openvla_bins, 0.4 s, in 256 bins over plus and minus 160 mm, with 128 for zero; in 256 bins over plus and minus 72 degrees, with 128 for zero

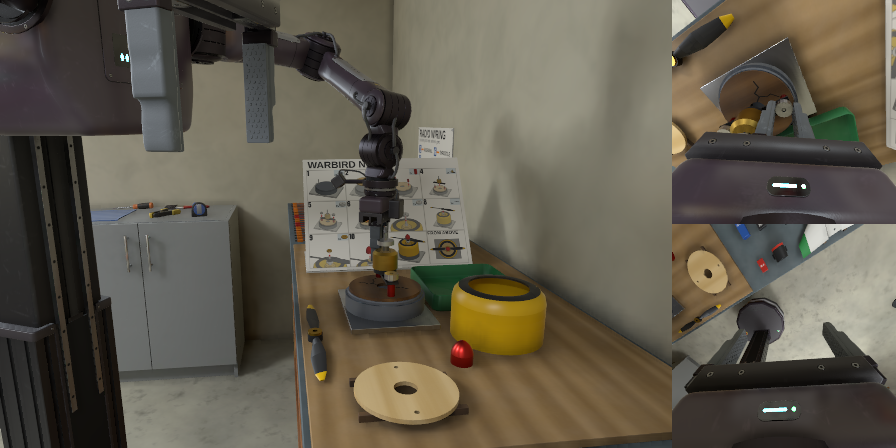R -79 -65 318, 1 98 21, -30 21 -93, 110. L 87 60 946, 0 98 21, 42 -20 89, 24. Base. Camera 374, -1 -98 -21

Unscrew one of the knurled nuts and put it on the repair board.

128 128 128 128 128 128 255 127 128 128 128 39 109 24 128 128 128
